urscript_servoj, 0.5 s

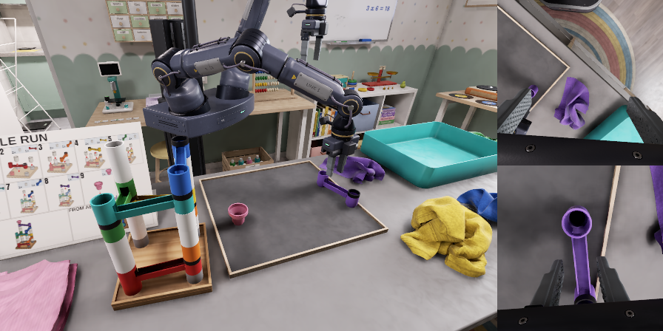R joints -5 79 9 42 -31 66 48, 635 -91 871, 0 0 -100, 44 90 1, 38. L joints -27 25 -4 85 -17 80 28, 431 100 1178, 0 0 -100, 0 100 0, 110. Torso joints 590. Base. Camera 794 -842 1298, -48 72 -50, 83 56 1
servoj([-0.0817, 1.3803, 0.1573, 0.7362, -0.5491, 1.1488, 0.8377]) # right
rq_move(168) # right
servoj([-0.4754, 0.4334, -0.0650, 1.4891, -0.2901, 1.3892, 0.4940]) # left
rq_move(0) # left
set_torso([0.590])
set_base([0.000, 0.000, 0.0000])

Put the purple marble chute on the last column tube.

servoj([-0.0578, 1.5064, 0.1483, 0.6153, -0.5488, 1.1273, 0.7916]) # right
set_base([0.000, 0.000, 0.0002])
